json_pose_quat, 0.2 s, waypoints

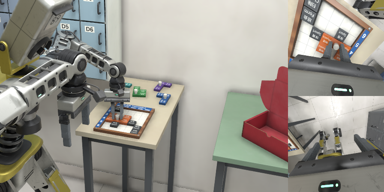R 303 -158 1110, 0 0 -100, 0 -100 0, 110. L 213 407 833, 5 -17 -98, -96 -29 0, 24. Base. Camera 747 -1018 1709, -25 86 -45, 96 29 2
{"right": {"position": [0.303, -0.158, 1.110], "rotation": [0.000, -1.000, 0.000, 0.000], "gripper": 0.110}, "left": {"position": [0.213, 0.407, 0.833], "rotation": [0.052, 0.799, -0.594, 0.071], "gripper": 0.024}, "base": [0.000, 0.000, 0.000]}

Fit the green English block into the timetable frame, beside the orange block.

{"left": {"rotation": [0.053, 0.799, -0.594, 0.071], "gripper": 0.031}}
